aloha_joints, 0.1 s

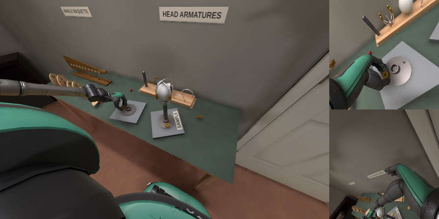R joints 68 37 -4 108 84 -79 81, 487 -142 596, 2 98 -20, 100 -3 -4, 96, tips 15 -12 123, 21 106 124, 4 106 125, -13 107 122, -28 104 102. L joints 16 102 -49 104 -119 16 -139, 411 509 40, -1 1 -100, -99 -11 1, 17, tips 17 -29 124, 24 -62 125, 6 -61 125, -10 -41 57, -22 -41 52. Torso joints 251. Base. Head 27 43. Camera 124 38 541, 57 33 -75, 45 -89 -5
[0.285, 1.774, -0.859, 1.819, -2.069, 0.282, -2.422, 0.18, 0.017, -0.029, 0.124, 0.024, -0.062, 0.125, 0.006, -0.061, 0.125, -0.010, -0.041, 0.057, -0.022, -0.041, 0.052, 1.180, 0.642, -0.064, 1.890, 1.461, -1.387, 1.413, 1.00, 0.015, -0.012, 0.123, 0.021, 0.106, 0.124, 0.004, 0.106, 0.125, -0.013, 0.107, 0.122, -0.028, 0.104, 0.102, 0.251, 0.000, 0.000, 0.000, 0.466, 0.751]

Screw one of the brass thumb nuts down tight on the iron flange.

[0.262, 1.778, -0.846, 1.808, -1.985, 0.242, -2.529, 0.02, 0.017, -0.052, 0.117, 0.022, -0.051, 0.121, 0.006, -0.050, 0.120, -0.010, -0.042, 0.056, -0.021, -0.042, 0.051, 1.178, 0.643, -0.063, 1.889, 1.461, -1.387, 1.411, 1.00, 0.015, -0.012, 0.123, 0.021, 0.106, 0.124, 0.004, 0.106, 0.125, -0.013, 0.107, 0.122, -0.028, 0.104, 0.102, 0.252, 0.000, 0.000, 0.000, 0.464, 0.748]
